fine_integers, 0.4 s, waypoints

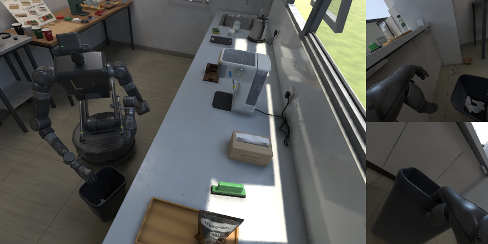R 535 -49 303, 31 29 -91, 64 64 42, 0, tips 15 37 124, 22 53 125, 3 52 125, -13 53 119, -27 61 108. L 517 203 654, 26 -24 -94, -97 -4 -26, 75, tips 15 -2 124, 24 -91 126, 6 -92 125, -10 -40 66, -21 -39 60. Base. Camera 1390 249 1583, -69 24 -68, 27 96 7
53473,-4917,30294,11228,26774,5903,38,1518,3729,12413,2204,5332,12474,289,5203,12461,-1284,5335,11946,-2708,6138,10845,51709,20264,65364,-21809,21680,-5592,7514,1521,-158,12449,2382,-9141,12568,586,-9203,12521,-974,-4002,6626,-2097,-3901,5953,0,0,0

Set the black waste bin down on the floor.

53496,-4761,27487,11201,26665,6051,0,1855,7134,10714,1962,3703,11698,465,4156,11846,-1248,5038,11814,-2694,6134,10843,51695,20252,65343,-21804,21677,-5598,7517,1527,-167,12452,2380,-9160,12566,583,-9221,12522,-980,-4057,6540,-2117,-3945,5913,26,3,-2
